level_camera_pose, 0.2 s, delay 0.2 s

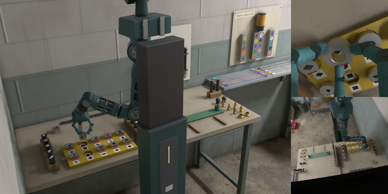R -388 916 1518, 2 100 1, 88 -1 -47, 40, tips 0 -32 152, 24 14 151, -22 13 152. Base. Camera 990, -1 42 91, 100 3 0
R403729629502600501588499453040t500500500i500500500m500500500 B500500500

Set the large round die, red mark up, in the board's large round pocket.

R402732623500600500592500462025t500526489i471483483m529483482
